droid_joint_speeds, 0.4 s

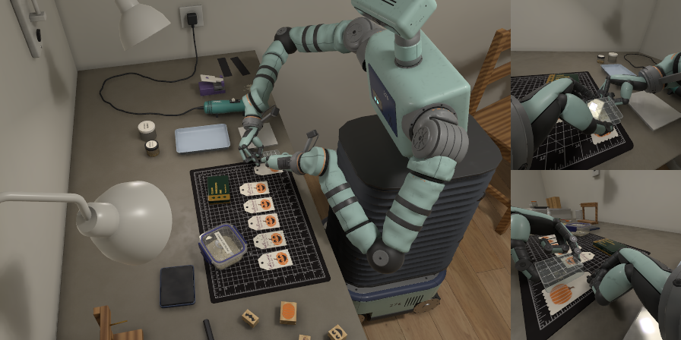R joints 55 61 -61 110 94 -22 33, 479 -54 11, -27 68 -68, 88 47 12, 0, tips 18 37 68, 15 39 104, 5 36 62. L joints 38 33 -44 130 36 -73 112, 439 -27 49, 1 -76 -64, -100 -1 0, 30, tips 13 -9 105, 13 -66 105, 5 -37 55. Torso joints 139. Camera 698 953 1055, -14 -68 -72, -98 21 0

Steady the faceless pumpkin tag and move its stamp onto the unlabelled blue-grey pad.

[0.02, 0.04, 0.01, 0.04, 0.01, -0.02, 0.04, 1.00, 0.000, 0.000, 0.000, 0.000, 0.008, 0.002, 0.000, 0.000, 0.000, 0.05, 0.05, 0.06, 0.03, 0.12, -0.04, 0.01, 0.82, 0.000, 0.000, 0.000, 0.000, 0.000, 0.000, 0.000, -0.003, -0.006, 0.000]
